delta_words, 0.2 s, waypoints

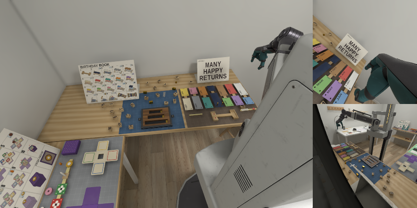R 545 540 799, 0 100 0, -9 0 100, 38, tips 15 9 122, 15 88 122, 6 36 87, -9 32 79, -18 32 70. Base. Camera 848, -6 72 69, 100 8 0

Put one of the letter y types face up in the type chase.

R left 53 down 23 away 22 cw 3 close 10t500506500i500489501m500500500r500500500l500500500 B500500500
